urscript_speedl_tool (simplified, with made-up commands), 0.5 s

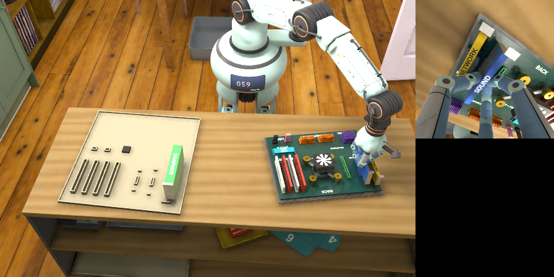R 466 1095 877, -2 100 0, -99 -2 -11, 5, tips 0 -14 144, 3 7 144, -6 7 143. Base. Camera 1176, -3 74 67, 100 4 0

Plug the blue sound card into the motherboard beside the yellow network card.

speedl(in_tool([-0.001, -0.001, 0.039, -0.01, 0.00, -0.01]), a=5)
rq_move(168)
set_thumb([0.000, -0.002, 0.002])
set_index([0.000, 0.000, 0.000])
set_middle([0.000, 0.000, 0.000])
set_base([0.000, 0.000, 0.000])
